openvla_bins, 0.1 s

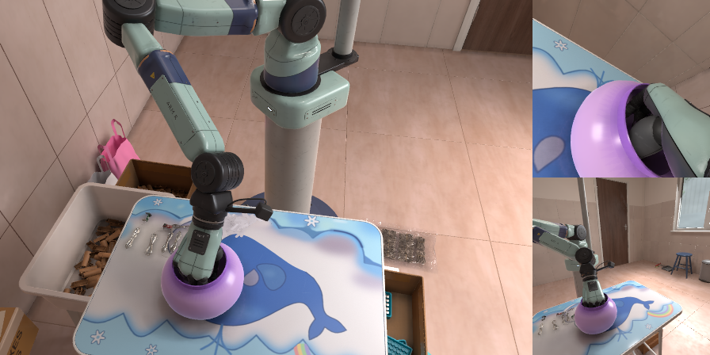R -115 212 840, -1 68 74, -35 69 -64, 11, tips 15 29 124, 15 65 126, 6 46 65, -10 42 57, -22 41 52. Camera 802, 1 -68 -74

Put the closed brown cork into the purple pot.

128 127 127 128 128 128 29 128 127 129 128 128 128 128 128 129 128 128 129 128 128 128
